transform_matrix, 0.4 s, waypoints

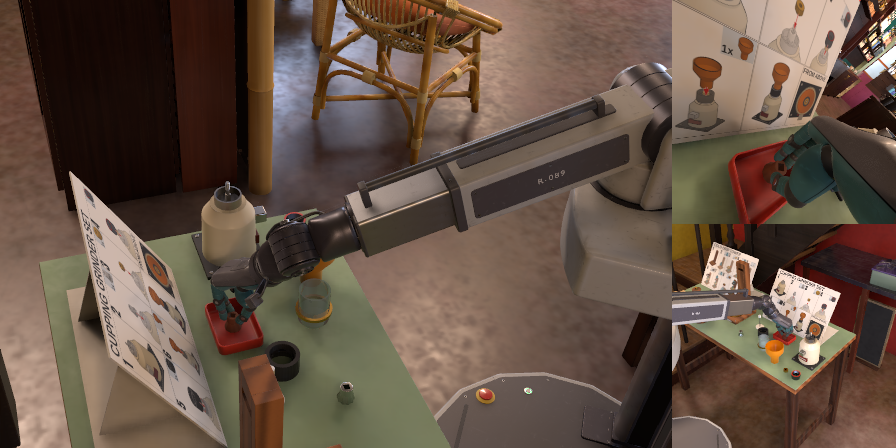R 654 294 39, 0 0 -100, 97 -25 0, 13, tips 15 34 121, 23 61 123, 5 61 122, -8 28 65, -16 31 57. Camera 229 1256 1132, 19 -74 -64, -95 -30 6
matrix: 0.247 0.969 0.003 0.654 0.969 -0.247 0.001 0.294 0.001 0.003 -1.000 0.039; gripper: 0.013; thumb: 0.015 0.034 0.121; index: 0.023 0.061 0.123; middle: 0.005 0.061 0.122; ring: -0.008 0.028 0.065; little: -0.016 0.031 0.057

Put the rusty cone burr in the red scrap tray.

matrix: 0.247 0.969 0.002 0.654 0.969 -0.247 0.001 0.294 0.001 0.002 -1.000 0.034; gripper: 0.000; thumb: 0.017 0.054 0.113; index: 0.022 0.051 0.120; middle: 0.005 0.050 0.118; ring: -0.008 0.029 0.064
